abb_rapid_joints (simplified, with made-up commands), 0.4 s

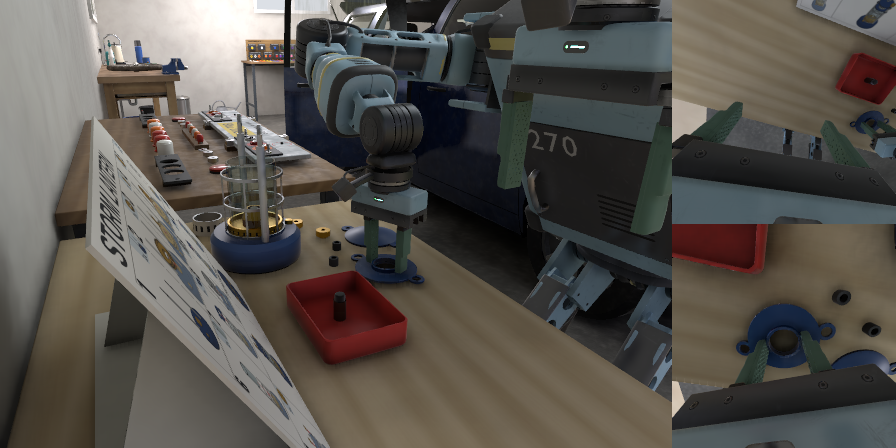R joints 127 29 -112 119 -93 71 69, 407 -99 21, -1 0 -100, 33 -94 0, 47. L joints 130 49 -79 107 -77 106 -119, 476 242 238, 0 0 -100, 0 -100 0, 110. Torso joints 373. Base. Camera 808 465 349, -45 -82 -36, -88 48 0
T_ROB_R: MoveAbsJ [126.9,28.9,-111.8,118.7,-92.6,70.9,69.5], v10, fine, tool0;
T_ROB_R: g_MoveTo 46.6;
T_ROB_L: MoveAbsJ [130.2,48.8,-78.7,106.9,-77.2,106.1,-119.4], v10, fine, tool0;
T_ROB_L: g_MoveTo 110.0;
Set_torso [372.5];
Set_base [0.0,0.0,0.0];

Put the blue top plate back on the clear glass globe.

T_ROB_R: MoveAbsJ [135.1,30.6,-106.5,120.3,-82.2,76.0,70.5], v200, fine, tool0;
T_ROB_R: g_MoveTo 36.6;
T_ROB_L: MoveAbsJ [130.0,48.8,-78.0,106.8,-77.3,106.6,-119.3], v10, fine, tool0;
Set_torso [371.1];
